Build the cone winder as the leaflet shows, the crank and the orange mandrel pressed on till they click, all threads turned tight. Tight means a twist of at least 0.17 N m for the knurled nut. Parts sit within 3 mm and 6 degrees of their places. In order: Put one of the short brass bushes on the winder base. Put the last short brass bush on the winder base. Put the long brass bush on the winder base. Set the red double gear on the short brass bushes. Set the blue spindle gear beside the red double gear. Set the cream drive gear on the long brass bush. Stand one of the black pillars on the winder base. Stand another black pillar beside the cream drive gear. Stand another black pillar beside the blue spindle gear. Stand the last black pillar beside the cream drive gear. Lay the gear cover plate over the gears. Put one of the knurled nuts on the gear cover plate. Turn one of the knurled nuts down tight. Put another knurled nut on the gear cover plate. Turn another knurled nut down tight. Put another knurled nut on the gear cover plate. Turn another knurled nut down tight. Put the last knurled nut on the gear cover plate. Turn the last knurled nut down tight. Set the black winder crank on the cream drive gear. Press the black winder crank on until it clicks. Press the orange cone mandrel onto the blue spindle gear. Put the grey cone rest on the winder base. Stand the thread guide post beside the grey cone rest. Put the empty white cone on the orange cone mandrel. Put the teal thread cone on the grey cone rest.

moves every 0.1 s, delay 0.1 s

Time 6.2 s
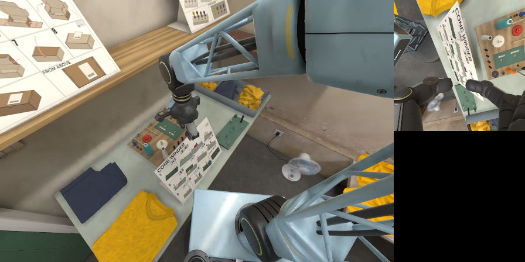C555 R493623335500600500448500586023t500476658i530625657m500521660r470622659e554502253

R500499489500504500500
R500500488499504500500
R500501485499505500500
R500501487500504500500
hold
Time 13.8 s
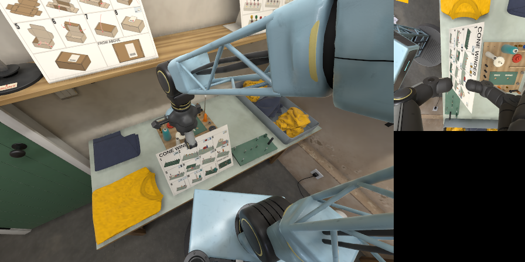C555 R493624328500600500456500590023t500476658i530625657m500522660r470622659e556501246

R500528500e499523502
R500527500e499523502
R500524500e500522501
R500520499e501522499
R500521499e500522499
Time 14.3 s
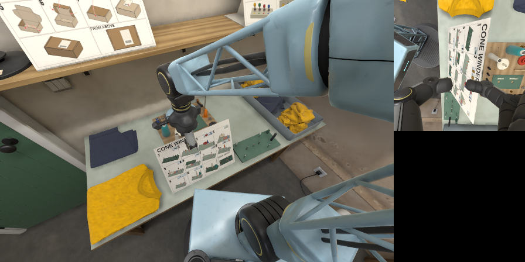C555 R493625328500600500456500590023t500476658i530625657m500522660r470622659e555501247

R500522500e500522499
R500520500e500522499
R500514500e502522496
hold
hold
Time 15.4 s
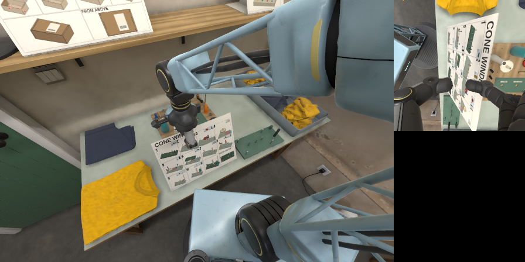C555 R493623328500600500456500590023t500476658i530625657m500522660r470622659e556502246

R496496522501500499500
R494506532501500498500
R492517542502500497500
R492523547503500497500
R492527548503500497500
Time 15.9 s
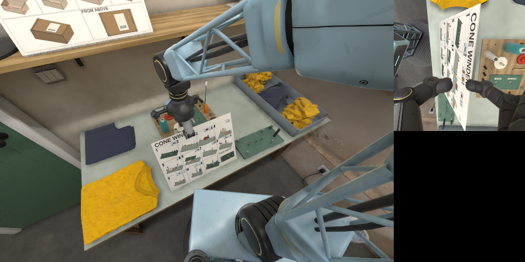C555 R491624341502600501456500590023t500476658i530625657m500522660r470622659e552502258

R492529547503500497500
R492529547504500498500
R491528547504500498500
R492528547504501497500
R492529548504501497500
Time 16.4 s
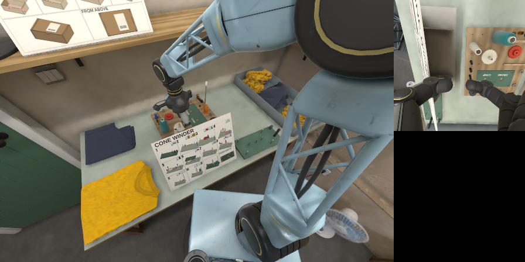C555 R487638365508600505456499590023t500476658i530625657m500522660r470622659e542507286

R495529548504500497500
R497529547504500498500
R501529547504500498500
R505529547504500497500
R510529546504500497500
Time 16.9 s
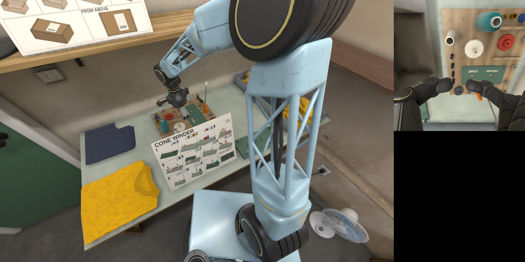C555 R485653390513599510457497590023t500476658i530625657m500522660r470622659e533518309

R514530545504500497500
R517529545504500497500
R519528544503500497500
R521528544503500497500
R522528543504500498500
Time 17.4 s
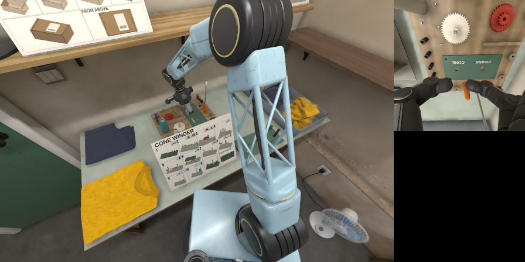C555 R492668414519597514457496590023t500476658i530625657m500522660r470622659e528531327

R521528543504500498500
R521528543504500497500
R521529544504500497500
R520529542504500497500
R518525537503500497500
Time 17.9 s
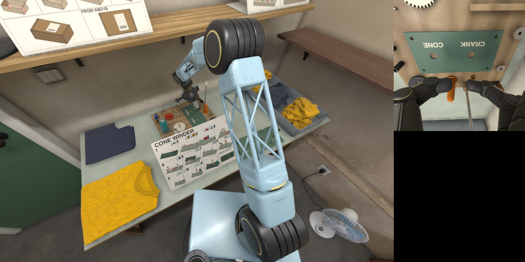C555 R504683436524595518457494590023t500476658i530625657m500522660r470622659e526546342

R515521530503500498500
R511517523503500499500
R507513516503499499500
R504509509
R502505504
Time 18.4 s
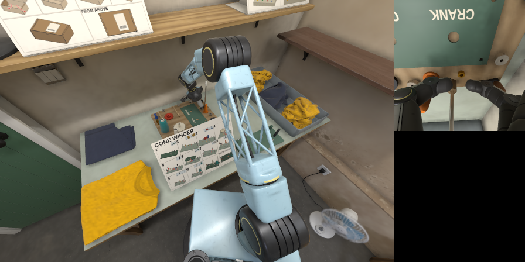C555 R511694451527594521457492590023t500476658i530625657m500522660r470622659e525558351

R501502502
hold
hold
hold
R501503500
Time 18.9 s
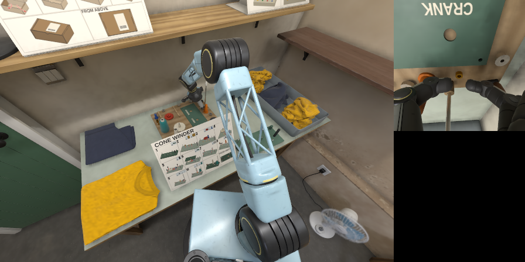C555 R511695452528594522457492590023t500476658i530625657m500522660r470622659e525559352

R501508501500501500500
R501511501
R500511500
R500508499
R500504500
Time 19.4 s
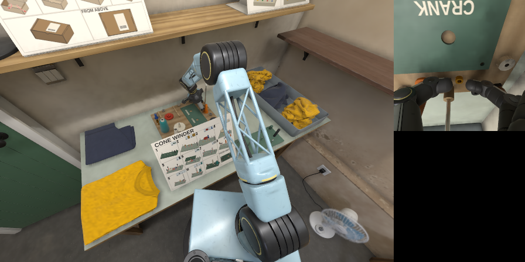C555 R511699452528594522458492590023t500476658i530625657m500522660r470622659e524561353

R500501500r500502498
Rt500502500m500498500r500503497
Rt500505500m500495500
Rt500505500
Rt500504500m500495500
Rt500504500m500495500
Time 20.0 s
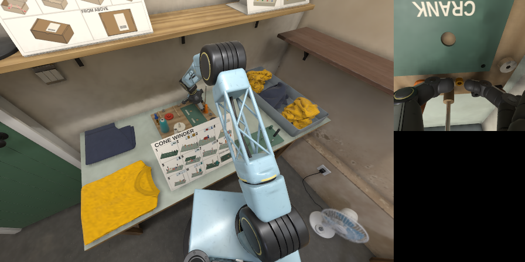C555 R511700452528593522457491590016t500479658i530625657m500518660r470622659e523562354

Rm500495500
Rt500504500m500495500
Rt500499500m500499500
Rt500501499i500498502m500496498r500502498
Rt500502498i500495505m500495497r500499501
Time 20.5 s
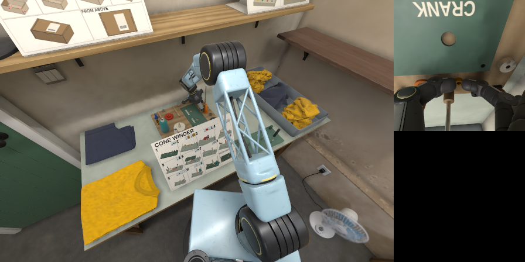C555 R511700452528594522457491590009t500482658i530625657m500514661r470622660e523562354

Rt500503498i500493506m500494497r500497502
R501497500i500492506r500496503
R500493500r500496503
R499487498t500504498i500492505m500493496r500492506
R498483495t500505498i500492505m500493496r500492506
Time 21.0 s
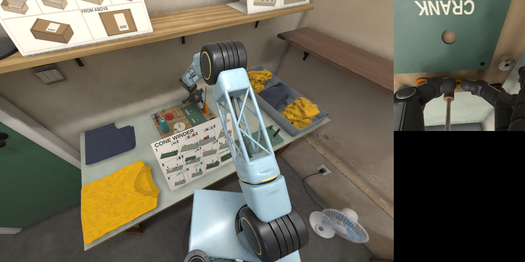C555 R511698452528594522457492590007t500482658i530615664m500513660r470617663e524561353

R498479487i500492505m500492496r500492505
R498476478t500506497i500493505m500491495r500493505
R501476466500501500500i500493504r500493504e505468477
R506477458i500492504r500492504
R513479453499502500500i500491504r500495503
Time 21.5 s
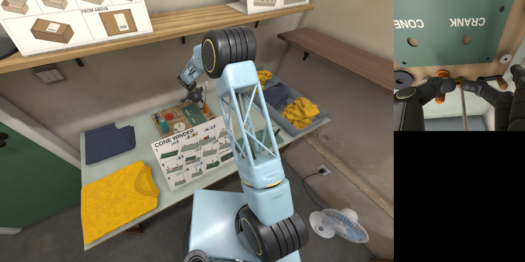C555 R511687441528593522458491590007t500482658i530604672m500513660r470605672e525550345

R518480451i500493504r500494503
R524482453499502500500r500494503
R530483457499503500500r500496502
R538486462499505499500i500498501r500497501
R544490468499506499500
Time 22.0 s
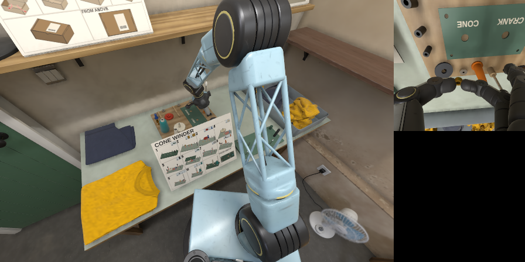C555 R522678417528594522461490592007t500482658i530596676m500513660r470597676e530532328

R548494475499507500500
R552498480499507500500
R554501484499508500500
R554503486499508499500
R554504487499508499500
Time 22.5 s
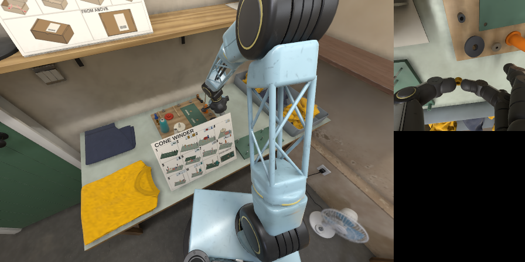C555 R548676405531594518473491596007t500482658i530595676m500513660r470595676e539523320

R554504486499508500500
R553503482500508500500
R552503480500507500500
R550502476500507500500
R549502474500507500500
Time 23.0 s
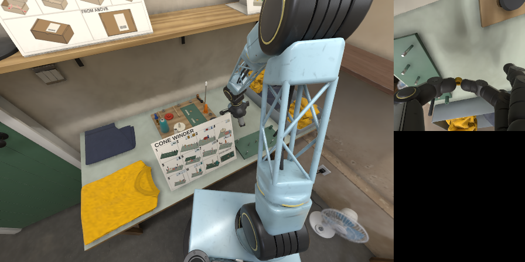C555 R576678396532594513486491599007t500482658i530595676m500513660r470595676e548521318

R548501471500506499500
R545502470500506499500
R542504471499505500500e517496493
R539505473499505500500e517498496
R531507477500504500500e512500500
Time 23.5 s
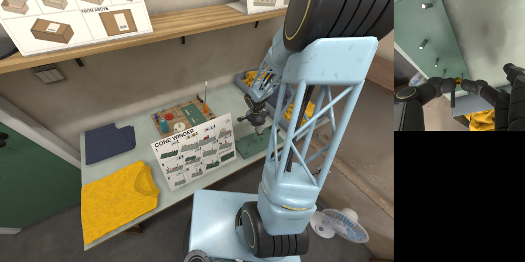C555 R599679381533594509496492600007t500482658i530595676m500513660r470596676e556518314

R523510481500503499500e506502504
R516512488500502499500e502505508
R510513493
R504510497
R501508499
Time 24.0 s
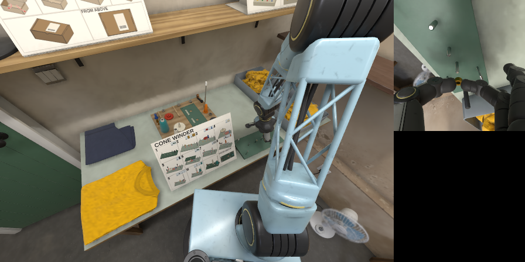C555 R609685374534594508500492600007t500482658i530595676m500513660r470595676e560520316

R500504500
hold
hold
hold
R500502501495500503500e514502503
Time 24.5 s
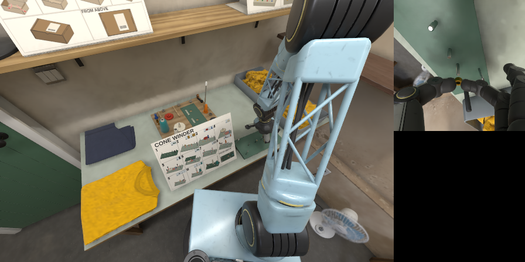C555 R609687374534594508500492600007t500482658i530595676m500513660r470595676e559521318

R500504502491500506500
R500505502492500506500e522505506
R499505501
R498505500
R501505500
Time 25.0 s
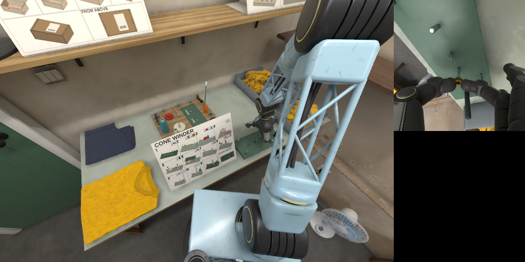C555 R608689374529596499500501600007t500482658i530595676m500513660r470596676e566522321

R501506500
R500507500
R500511500
R500514500
R499515500
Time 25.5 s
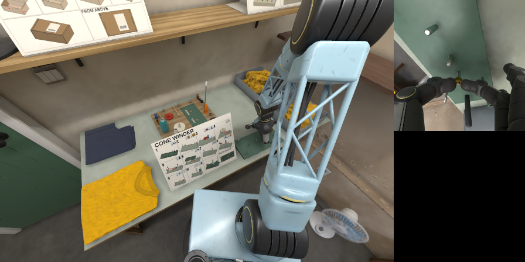C555 R608693374528596499500501600007t500482658i530595676m500512660r470596676e566525324

R500513500
R500510500
R500505500
R500502500
hold
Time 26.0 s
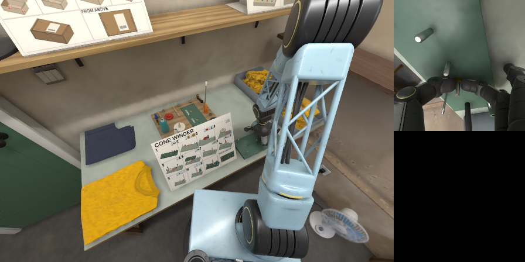C555 R608698374528596499500501600007t500482658i530595676m500512660r470596676e565528329

hold
Rm500492497r500499500
Rt500503499m500496499
Rt500499500m500500499r500501500
Rm500501499r500501500
hold
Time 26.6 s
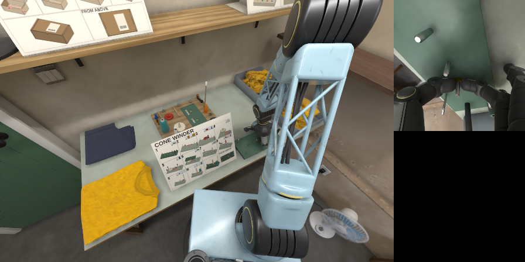C555 R608698374528596499500500600007t500482658i530595676m500512661r470595676e565528329

Rt500498500m500502500
Rt500497500m500503500
Rt500494500i500506497m500507501r500505497
Rt500496499i500508496m500507500r500516491
Ri500524485m500505500r500519489
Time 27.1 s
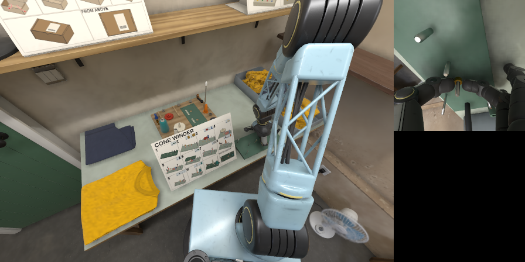C555 R608698374528596499500501600014t500479658i530595676m500516660r470596675e565528329

Ri500519488r500519488
Ri500516489r500514490
Ri500510492r500509492
R500494499i500507494r500505495
R500486499i500505496m500501500r500502498
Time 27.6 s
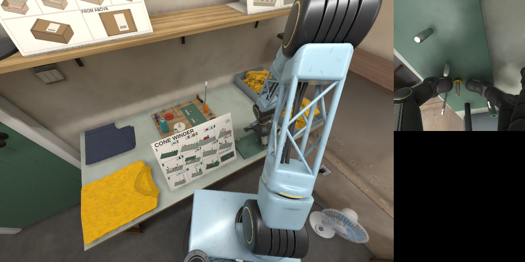C555 R608698374528596499500501600021t500476657i530620661m500521660r470622659e565528329

R495477502r500503497
R488472506500501501500m500501500r500503497
R474475512501502502500r500503497
R460482518501502502500r500503497
R450489522501502502500r500503497
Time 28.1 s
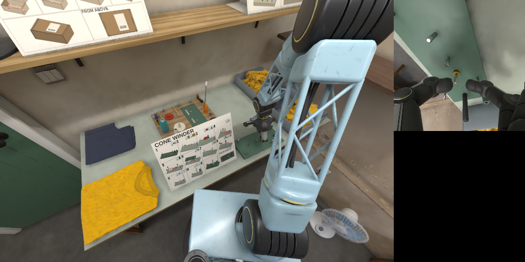C555 R603688376527596500502500600022t500476657i530625657m500522660r470618662e564522320

R447493523501502503500r500503497
R448493523502502503500r500503497
R448494523502502503500
R447494524502502503500r500505496
R448494523502502503500r500506495
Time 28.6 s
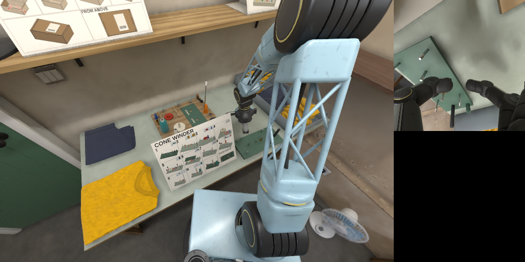C555 R577683388523597502505497600023t500476657i530625657m500522660r470615665e555522320

R449493523502503503500
R448493524502502503500r500505496
R448493523502502503500r500505496
R448493521502502503500r500505496e486506507
R446493519502502503500r500504496e485506506
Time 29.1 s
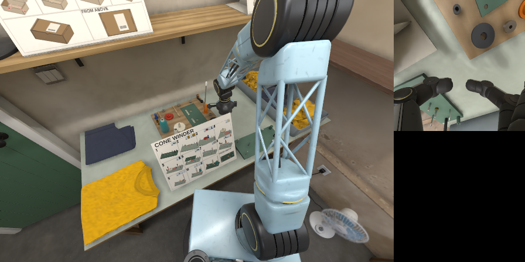C555 R550679401519598504510494599023t500476657i530625657m500522660r470620661e545524323

R446493517502502503500e483506505
R444494513502502503500r500503497e480506503
R444494509502502503500r500503497e479505501
R444493506503502503500e479504499
R444493503503503503500e479504497
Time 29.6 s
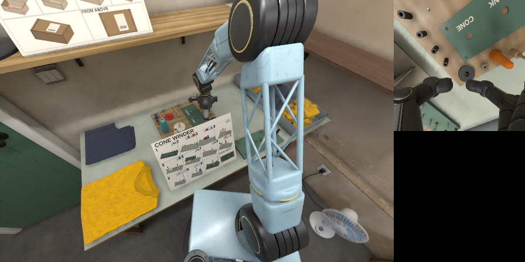C555 R521676409515599506514492599023t500476657i530625657m500522660r470621660e536528325

R443493500e478504497
R443494498502502502500r500503497
R443493498503502503500
R443493497503502503500
R443493498502502503500r500503497
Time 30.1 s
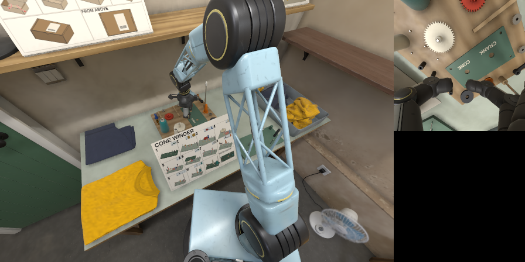C555 R491673410511599510519488597023t500476657i530625657m500522660r470619662e524530324

R443494498502502503500
R443494497502502502500r500503497
R443494497503502502500r500503497
R443502497503502503500r500503497
R447512498503502503500
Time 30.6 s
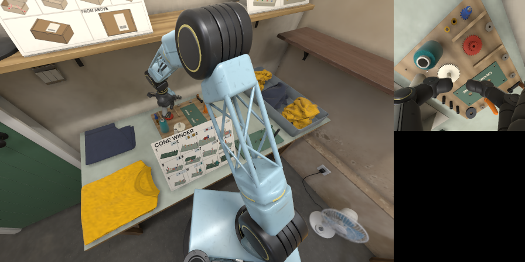C555 R461669409508599513523485596023t500476657i530625657m500522660r470617664e510534322

R455526498502502502500r500505496
R466540498502502502500r500506495
R481546499
R492543500r500505496
R498533500r500505496
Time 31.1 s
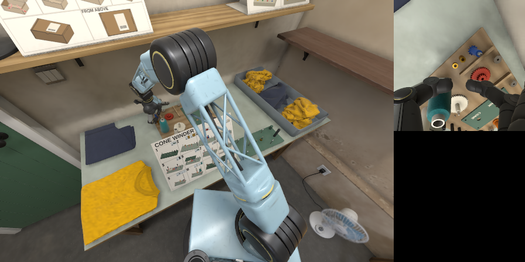C555 R440684408506599516527483595023t500476657i530625657m500522660r470618662e496547326

R500526500r500505496
R501516500r500503497
R501510500
R501504500
hold
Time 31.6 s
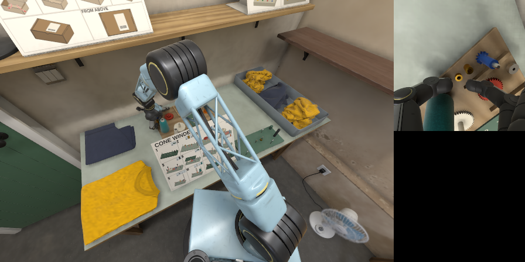C555 R440696408505598517527483595023t500476657i530625657m500522660r470623658e492553329

hold
hold
hold
R500505501
R500510501501501501500
R500511501
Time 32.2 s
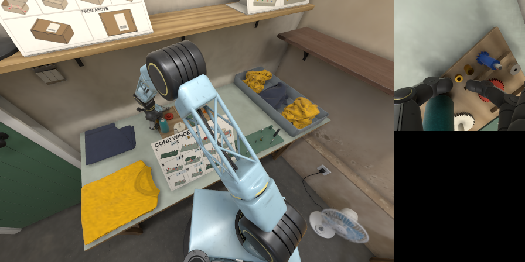C555 R439698408505598517527483595023t500476657i530625657m500522660r470624657e492553330

R500506500
R500502500
hold
Rt500501500m500498500
Rt500505501m500495500
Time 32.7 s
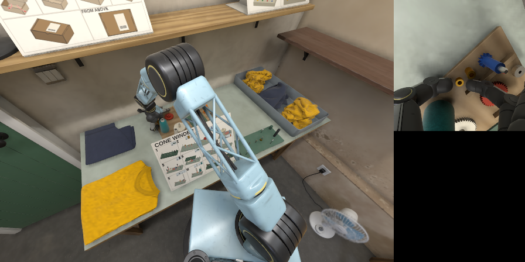C555 R439700408504598517528482594022t500476657i530625657m500522660r470624657e491555330

hold
Rm500495500
Rt500504500m500495500
Rm500495500
Rt500504500m500495500
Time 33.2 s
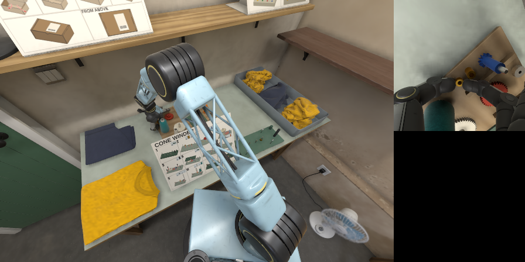C555 R439700408504598517528482594010t500482658i530625657m500515660r470624657e491555330

Rt500499500m500499500
Rt500501498i500498502m500496498r500498501
Rt500502498i500494505m500495497r500493505
R500500500t500504498i500493506m500494497r500493506
R500497500i500493506
R500492500i500492506m500493497r500495504e505497501
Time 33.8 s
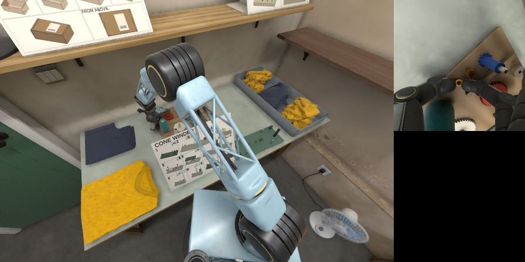C555 R439700408504598517528482594009t500482658i530620661m500514660r470619661e491555330

R501483501t500505497i500493505m500492496r500492506
R501475502i500494504m500492496r500492505
R501464503t500506497i500493505m500491495r500492505
R504457504i500492505r500492505
R511451507i500492505r500492505
